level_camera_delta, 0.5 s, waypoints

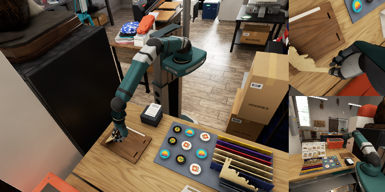R -273 802 544, -72 69 -2, 64 66 -39, 0, tips 17 39 125, 24 54 125, 6 54 124. Base. Camera 1845, -9 68 73, 99 13 0

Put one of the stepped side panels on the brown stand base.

R487490507500500500504t500496500i500503500m500503500 B501500500
